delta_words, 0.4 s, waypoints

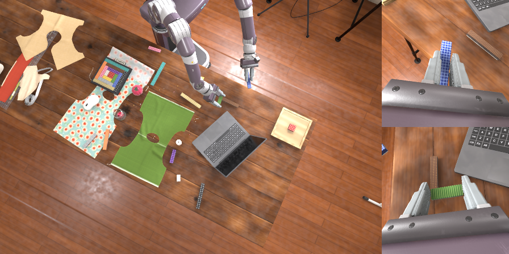R 167 1277 348, 63 74 -24, -35 1 -94, 60. L 343 1292 486, 10 61 -79, -99 0 -13, 20. Base. Camera 2226, -1 99 15, 100 1 0

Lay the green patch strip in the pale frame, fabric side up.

R right 126 down 32 away 47 tipnear 1 ccw 24 tipright 5 close 10 L right 0 close 20 B500500500
